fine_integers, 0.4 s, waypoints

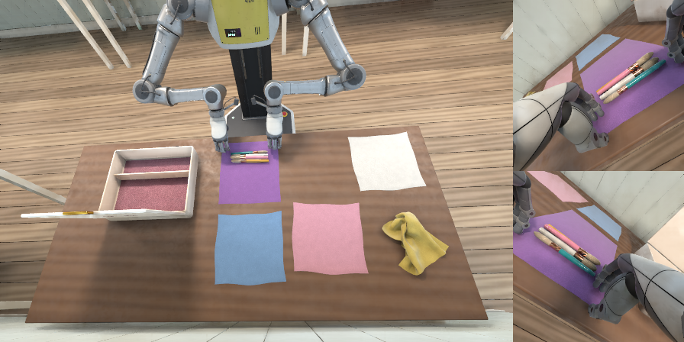R 513 -113 18, 0 0 -100, 100 0 0, 32, tips 15 27 134, 25 75 135, 6 75 135, -11 76 131. L 514 98 19, 0 0 -100, -100 0 0, 32, tips 15 -27 134, 25 -75 135, 6 -75 135, -11 -76 131. Base. Camera 1143 103 999, -44 -7 -89, 1 100 -9
51302,-11325,1839,22206,22198,-83,3205,1464,2662,13396,2495,7496,13539,637,7478,13528,-1099,7571,13124,51360,9784,1855,22188,-22235,-50,3208,1465,-2672,13403,2492,-7501,13539,635,-7500,13527,-1104,-7572,13129,0,0,0

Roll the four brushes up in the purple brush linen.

51230,-11282,1414,22206,22200,-79,3207,1463,2684,13377,2492,7464,13537,715,7488,13525,-1103,7594,13128,51370,9767,1523,22195,-22239,-50,3257,1436,-2611,13434,2443,-7516,13546,635,-7426,13493,-1107,-7565,13132,7,27,0
